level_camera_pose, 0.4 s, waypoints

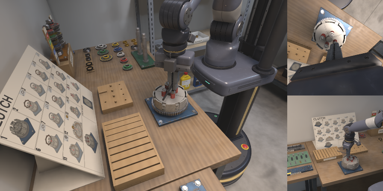R 73 341 469, 0 100 -1, 89 0 -46, 4. Base. Camera 1344, -5 63 78, 100 8 0
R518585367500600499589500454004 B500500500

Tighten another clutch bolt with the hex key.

R518583367500600499595500470000
